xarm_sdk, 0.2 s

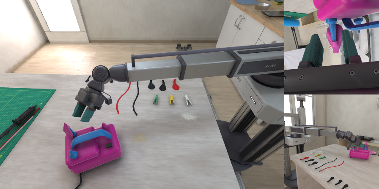R 900 283 162, 38 72 -57, -88 47 1, 36. Base. Camera 628 609 617, 6 -71 -70, -100 -6 -2
arm.set_servo_cartesian([899.7, 282.9, 161.9, 179.4, 55.0, -118.6])
arm.set_gripper_position(327)
base.move(0.0, 0.0, 0.0)

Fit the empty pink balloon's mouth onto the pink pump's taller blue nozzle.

arm.set_servo_cartesian([881.8, 248.4, 161.9, 179.4, 55.1, -118.6])
base.move(0.0, 0.1, 0.0)
